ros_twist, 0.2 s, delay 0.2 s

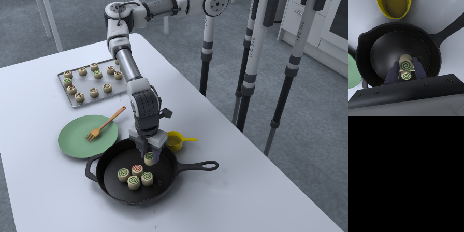R 676 325 830, 0 0 -100, -51 86 1, 36. Base. Camera 921 905 1590, -37 -63 -68, -87 50 0

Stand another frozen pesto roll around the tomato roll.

twist: {linear: {x: -0.003, y: -0.003, z: -0.072}, angular: {x: 0.00, y: 0.00, z: 0.00}}
gripper: {position: 0.035}
cmd_vel: {linear: {x: 0.000, y: 0.000}, angular: {z: 0.00}}
